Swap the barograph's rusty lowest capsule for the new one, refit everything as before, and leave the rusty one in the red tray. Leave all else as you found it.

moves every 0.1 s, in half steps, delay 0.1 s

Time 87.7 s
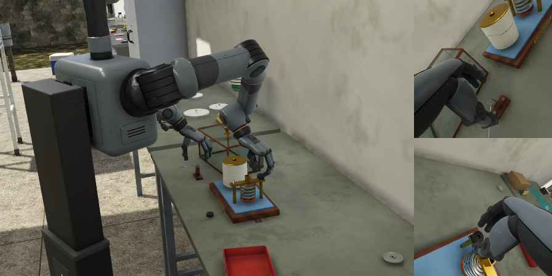C520 R538673646501600499572499430032t517522623i526571624m506571624r487541562e527565598 L478685716500600500401500516068t517496624i527411625m506411625r484412621e375602702

R501500499501608501500i500499500r500500504
R501500499501608501500
R501500499500608500500
R501500499500606500500
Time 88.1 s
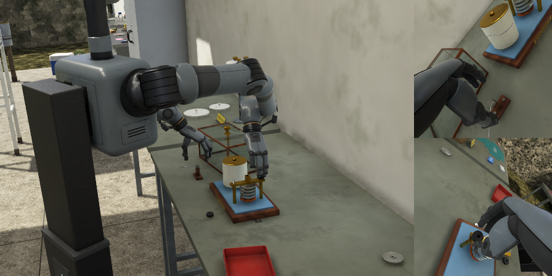C520 R538673646500600499497499400030t517523623i526570624m506570624r487540566e526578600 L478685716500600500401500516068t517496624i527411625m506411625r484412621e375603702

R503502497501608499500
R503502497501608499500
R503500497501610501500
R500500497503608500500
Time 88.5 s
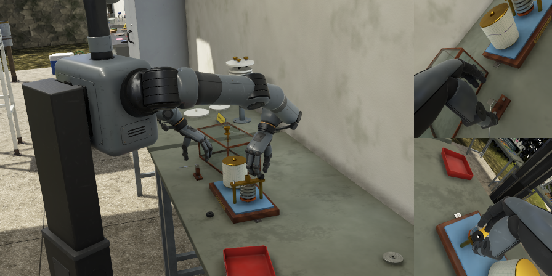C520 R538673645499600499424499435030t517523623i526570624m506570624r487540566e528587594 L479685716500600500401500516068t517496624i527411625m506411625r484412621e375603702

R500500497501608499500e540494415
R499500499501608499500
R499500499503608500500
R499498499503610500500
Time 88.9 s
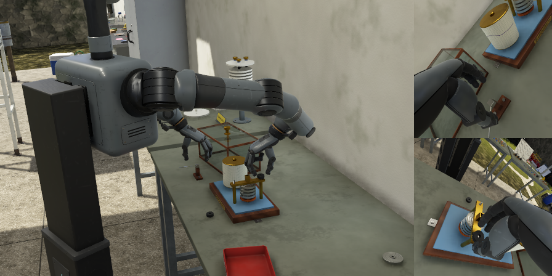C520 R538673645500600499401500512030t517523623i526570624m506570624r487540566e536588577 L479685716500600500401500516068t517496624i527411625m506411625r484412621e375602702

R499498499503610500500
R496498499503610500500
R494498500501606499500
R496498502501594499500
